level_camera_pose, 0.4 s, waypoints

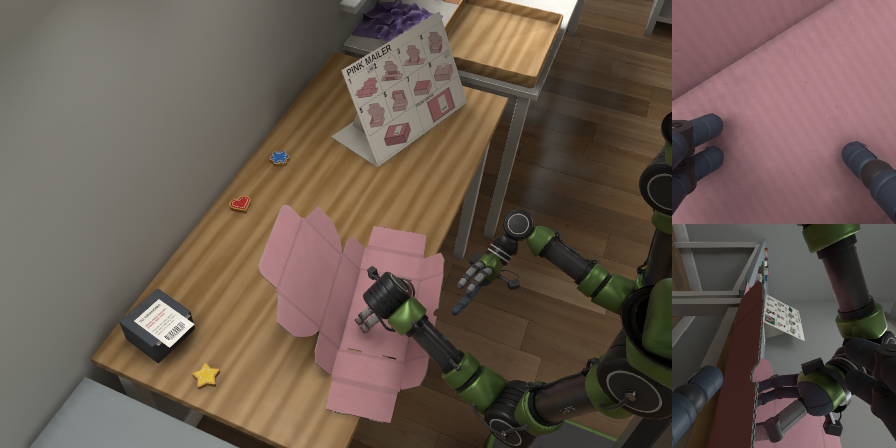R 296 1302 934, -64 -3 -77, 8 -100 -3, 80, tips 0 -50 146, 12 48 147, -12 48 147. L 105 1355 925, -25 94 24, 77 4 64, 78, tips 0 47 145, 12 -48 147, -12 -47 146. Base. Camera 2156, 0 75 67, 100 0 0
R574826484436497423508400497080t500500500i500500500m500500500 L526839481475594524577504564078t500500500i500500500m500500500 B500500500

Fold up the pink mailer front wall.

R574826484436497423508400497081 L528841481478594526579502561064t500503500m500516501
